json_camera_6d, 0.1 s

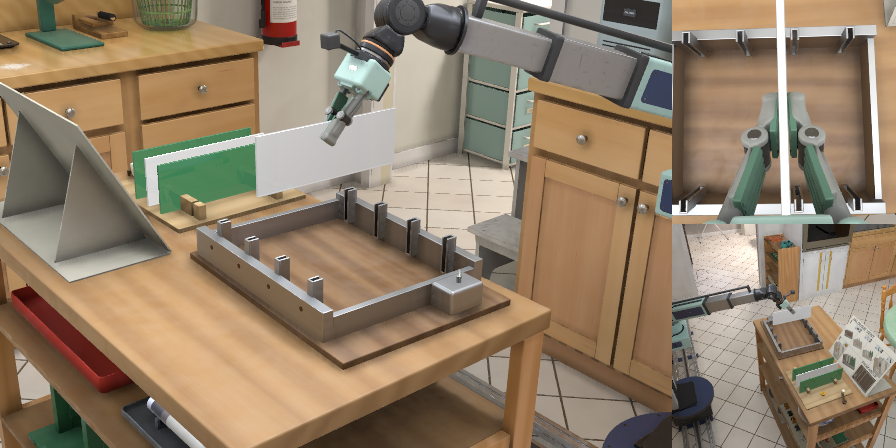R -13 -147 1479, -51 86 -5, -60 -32 73, 5. Base. Camera 688, 1 -92 -39
{"arm": {"position": [-0.013, -0.147, 1.479], "rotation": [-0.609, -0.405, -0.682, -0.604, -0.321, 0.730], "gripper": 0.005}, "base": [0.000, 0.000, 0.000]}

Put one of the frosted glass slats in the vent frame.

{"arm": {"position": [0.026, -0.126, 1.430], "rotation": [-0.608, -0.411, -0.679, -0.604, -0.315, 0.732], "gripper": 0.000}, "base": [0.000, 0.000, 0.000]}
